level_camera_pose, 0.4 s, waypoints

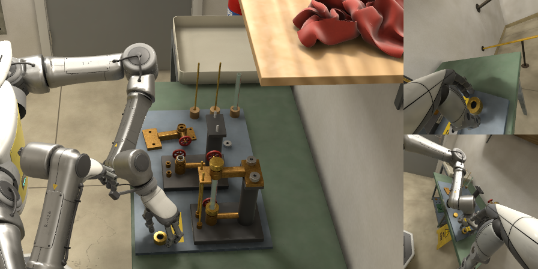R -219 1175 1027, 0 100 0, 70 0 71, 104, tips 9 -10 133, 25 112 135, 7 113 135, -11 113 131. L -42 1436 1114, 0 100 0, -82 0 57, 51, tips 13 -17 134, 26 -84 136, 6 -84 136, -11 -44 71. Base. Camera 1472, 3 68 73, 100 -5 0
R445794507500600500570500571104t500500500i500500500m500500500r500500500 L489859529500600500418500557051t500500500i500500500m500500500r500500500 B500500500

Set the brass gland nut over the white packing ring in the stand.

R445794507500600500571500570104 L489860529500600500417500556046t501496500i500504500m500504500
